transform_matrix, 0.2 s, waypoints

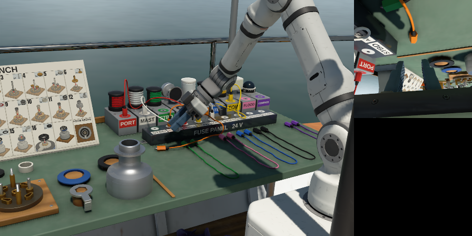R 618 150 943, 26 65 -72, -95 29 -8, 28. Camera -517 771 1429, 82 -46 -34, -48 -88 3
matrix: -0.157 -0.953 0.259 0.618 -0.705 0.292 0.646 0.150 -0.691 -0.081 -0.718 0.943; gripper: 0.028

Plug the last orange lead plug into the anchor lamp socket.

matrix: -0.224 -0.951 0.214 0.622 -0.673 0.310 0.671 0.152 -0.705 0.007 -0.709 0.920
